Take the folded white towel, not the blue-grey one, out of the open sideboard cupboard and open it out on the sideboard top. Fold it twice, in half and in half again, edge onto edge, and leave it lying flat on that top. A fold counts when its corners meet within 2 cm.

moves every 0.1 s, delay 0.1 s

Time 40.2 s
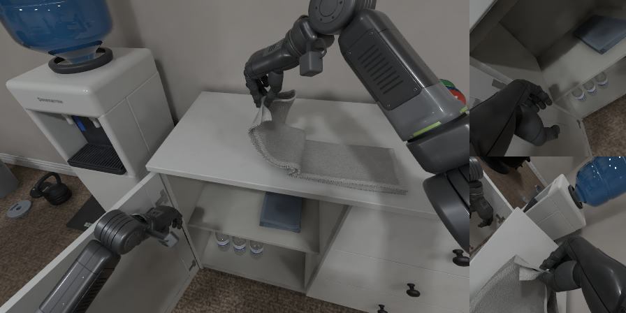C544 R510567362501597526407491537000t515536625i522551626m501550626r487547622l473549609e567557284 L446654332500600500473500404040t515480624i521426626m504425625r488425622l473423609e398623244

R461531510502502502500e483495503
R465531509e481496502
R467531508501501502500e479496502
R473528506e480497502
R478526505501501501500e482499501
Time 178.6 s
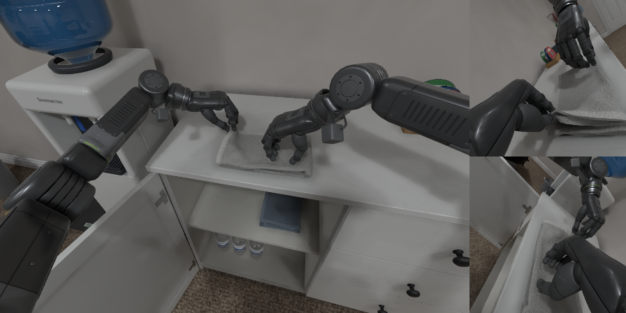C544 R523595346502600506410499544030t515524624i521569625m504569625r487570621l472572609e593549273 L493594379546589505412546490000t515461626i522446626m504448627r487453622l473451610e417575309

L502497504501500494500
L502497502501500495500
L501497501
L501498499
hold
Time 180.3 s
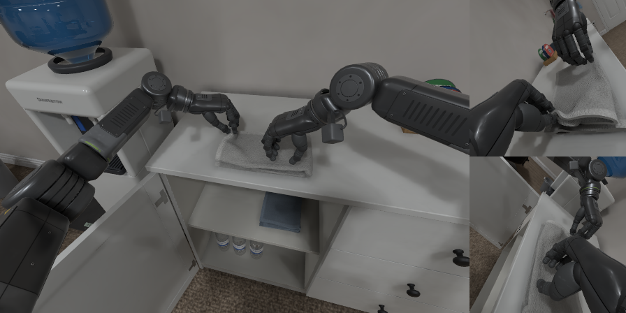C544 R523595346502600506410499544030t515524624i521569625m504569625r487570621l472572609e593549273 L493597379542591505410542490000t515461626i522446626m504448627r487453622l473451610e417575309

hold
hold
hold
L501499500
L502499501
L502500502
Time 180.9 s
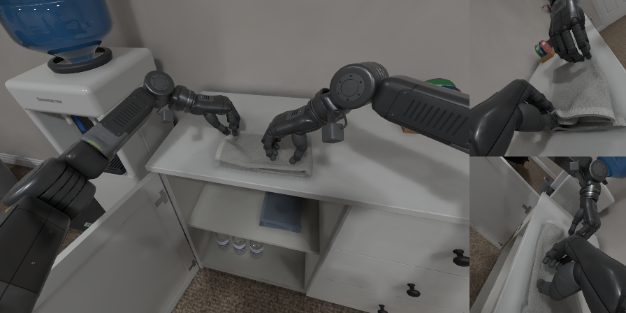C544 R523594345502600506410499544030t515524624i521569625m504569625r487570621l472572609e593549273 L493598379538593504408538489000t515461626i522446626m504448627r487453622l473451610e418574309

L501501502
L501502501500500502500
L501503499
L501503499500500502500
L500503499500500502500
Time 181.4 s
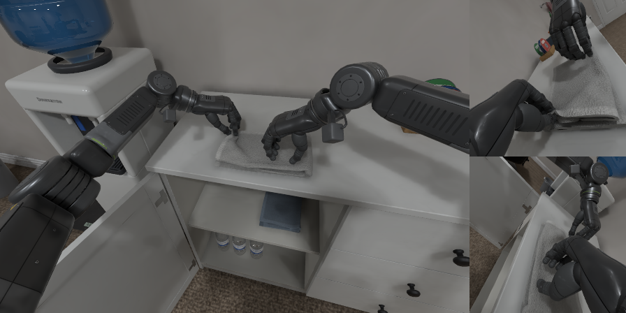C544 R523594345502600506410499544030t515524624i521569625m504569625r487570621l472572609e593549273 L493599380536593504407536489000t515461626i522446626m504448627r487453622l473451610e420574310

L501502499
hold
hold
hold
L500500498500502503500t505460479i497521490m501511494r500498500l499499500
L500500498500503506500t502480491i499507496m500500497r499490501l498492501
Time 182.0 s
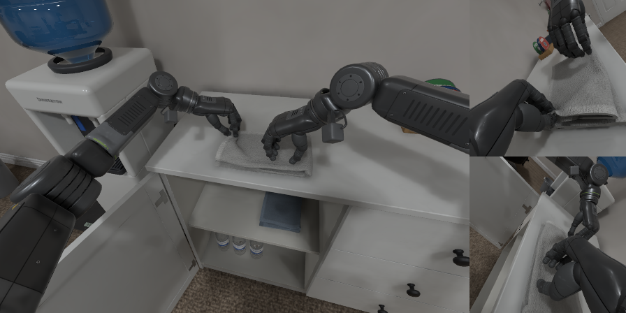C544 R523594346502600506410499544030t515524624i521569625m504569625r487570621l472572609e593549273 L493601380535594504407535489000t515461626i522447626m504448626r487453622l473451610e420574310

L500499499500505508500t500505498i499490499m500487499r499485500l498483501
L499499499499505509500t499515498i499484500m501487499r500482501l500483500
L499499498499506510500t500518499i499485499m501484500r501489499
L499499498500506509500t500513500i499488499m500491500r501492499l501494499
L499497498t500504500i499492499l501495499
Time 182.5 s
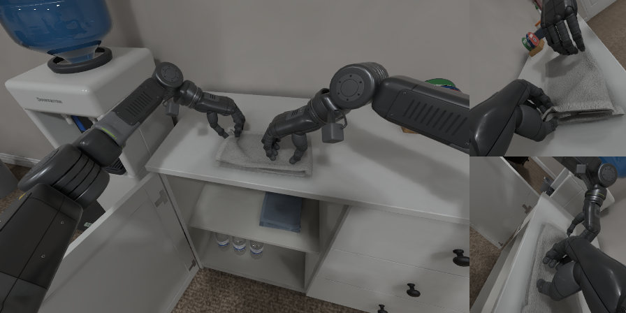C544 R523594345502600506410499544030t515524624i521569625m504569625r487570621l472572609e593549273 L492601380523597501403523497023t515472624i521433626m504434625r487434622l472433610e426569312

L497495498500502500500m500499500r500497500
L496494498500501496500
L496493499500501493500i500500501m500501500
L496493499500500492500i501503501
L496493501500499492500i501505500
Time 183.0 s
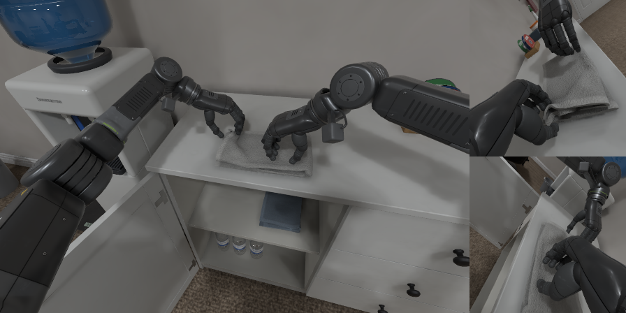C544 R523594345502600506410499544030t515524624i521569625m504569625r487570621l472572609e593548272 L491599380523597500403523501034t515476624i520426625m504430625r487430621l472428609e427568313

L496495508501495491500i500504500
L497496516501491489500
L496497522501489489500
L497496523502489489500
L497497521502489490500
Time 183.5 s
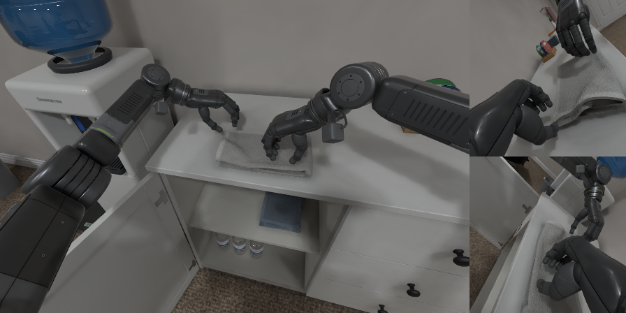C544 R523594345502600506410499544030t515524624i521569625m504569625r487570621l472572609e593548273 L489597385538592503408538493031t515476624i521430625m504431625r487430621l472428609e426570312

L498498516501491492500
L499498508501495495500
hold
hold
L501498498
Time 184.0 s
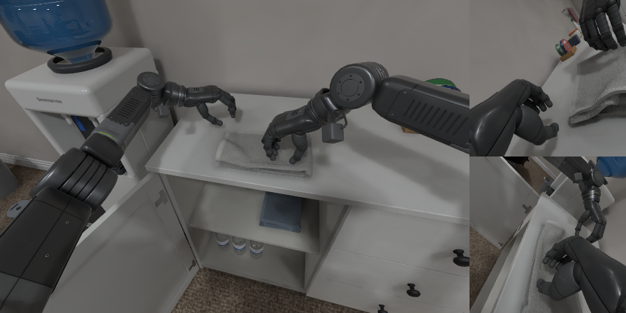C544 R523594345502600506410499544030t515524624i521569625m504569625r487570621l472572609e593548272 L488596394549586511416551481031t515476624i521430625m504431625r487430621l472428609e428572312

hold
R495499500e495497502
R486498502501500500500
R473497505501500499500
R461498507502500498500
R453497509
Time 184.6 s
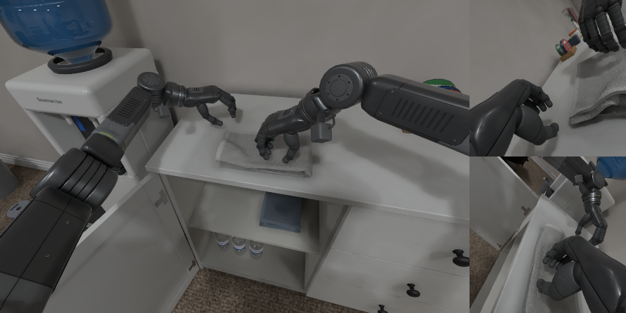C544 R518594347502600507410499544030t515524624i521569625m504569625r487570621l472572609e589547275 L489596394549586511416551482031t515476624i521430625m504431625r487430621l472428609e428572312

R451497510502499499500e456496516
R458500508502499499500
R469505506
R481509503 L501498498
R491512501
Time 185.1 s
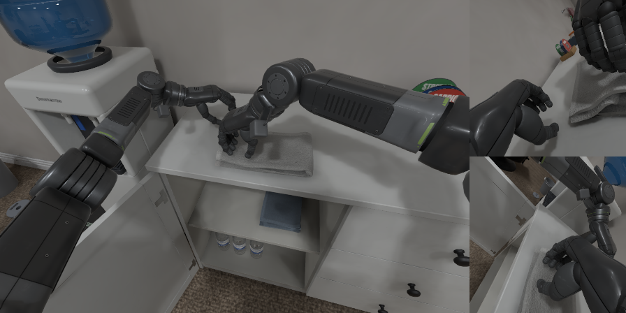C544 R496595352505599509410500543030t515524624i521569625m504569625r487570621l472572609e570546282 L489596394549586511416551482031t515476624i521430625m504431625r487430621l472428609e428572312

R498512500
R500511499
R501507498
R501504498
hold
